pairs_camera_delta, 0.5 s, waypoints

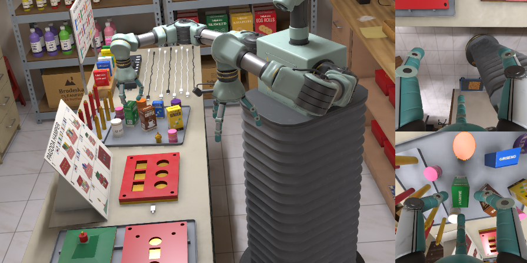R -287 -137 2345, 8 87 48, 67 31 -67, 57, tips 0 -37 146, 32 18 147, -32 18 147. L 97 -21 1657, 8 87 49, -52 -38 77, 142, tips 0 82 147, 71 -41 147, -71 -41 147. Base. Camera 1124, -8 -87 -49

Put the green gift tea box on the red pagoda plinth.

R: position x=+3 y=+38 z=+20 rotation rx=+0.0 ry=-0.3 rz=-0.4 grip=+1 thumb thumb_x=+0 thumb_y=+0 thumb_z=+0 index index_x=+0 index_y=+0 index_z=+0 middle middle_x=+0 middle_y=+0 middle_z=+0 | L: position x=+0 y=+0 z=+0 rotation rx=+0.0 ry=+0.0 rz=+0.1 | base forward=+0 left=+0 turn_left=+0.0
